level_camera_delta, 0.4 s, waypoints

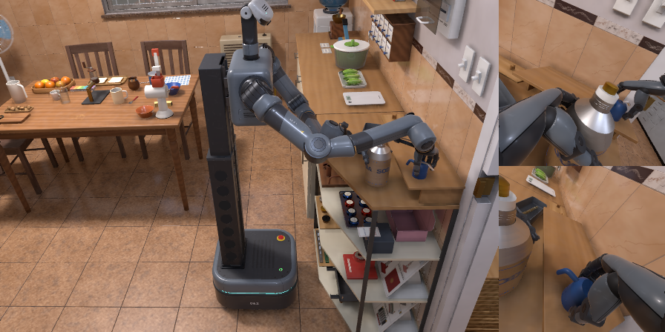R 600 911 1272, 0 100 1, 68 -1 74, 45, tips 16 15 124, 26 77 125, 6 77 125, -15 75 121. L 464 916 1375, 44 49 -75, -86 -1 -51, 96, tips 17 13 122, 29 -106 123, 6 -107 125, -18 -107 121. Base. Camera 1036, -4 56 83, 100 6 0

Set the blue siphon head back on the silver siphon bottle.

R500501499500500500483t504538488i498479495m500491497r500499500 L500500500500500500487t500490502i499513502m500511500r501510500 B500500500
